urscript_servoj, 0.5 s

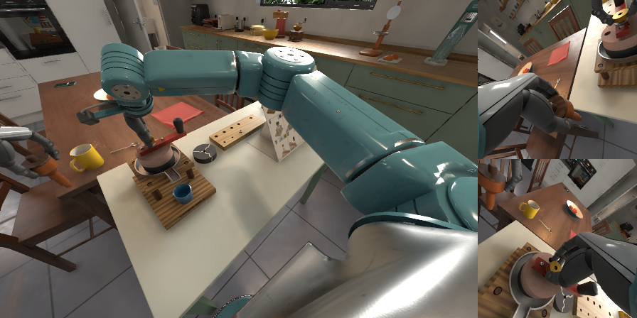R joints 110 19 -90 86 -115 78 -113, 612 -44 203, -2 0 -100, 100 5 -2, 23, tips 15 28 124, 21 66 125, 4 67 125. L joints 93 31 -61 65 76 -72 -6, 681 197 193, 0 0 -100, -82 57 0, 46, tips 16 -14 125, 20 -75 125, 4 -75 125. Torso joints 237. Base. Camera 163 -47 492, 57 -41 -71, -59 -81 0
servoj([1.9129, 0.3234, -1.5687, 1.4980, -2.0053, 1.3694, -1.9685]) # right
rq_move(193) # right
set_thumb([0.015, 0.028, 0.124]) # right
set_index([0.021, 0.066, 0.125]) # right
set_middle([0.004, 0.067, 0.125]) # right
servoj([1.6151, 0.5441, -1.0718, 1.1336, 1.3292, -1.2519, -0.0986]) # left
rq_move(133) # left
set_thumb([0.016, -0.014, 0.125]) # left
set_index([0.020, -0.075, 0.125]) # left
set_middle([0.004, -0.075, 0.125]) # left
set_torso([0.237])
set_base([0.000, 0.000, 0.0000])

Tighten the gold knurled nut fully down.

servoj([1.9298, -0.0720, -1.6278, 0.9731, -1.9876, 1.8865, -1.2039]) # right
rq_move(233) # right
set_thumb([0.015, 0.035, 0.123]) # right
set_index([0.021, 0.061, 0.124]) # right
set_middle([0.004, 0.064, 0.124]) # right
servoj([1.6154, 0.5454, -1.0719, 1.1377, 1.3286, -1.2529, -0.0957]) # left
rq_move(173) # left
set_thumb([0.017, -0.041, 0.118]) # left
set_index([0.020, -0.057, 0.121]) # left
set_middle([0.004, -0.065, 0.123]) # left
set_base([0.000, 0.000, -0.0002])
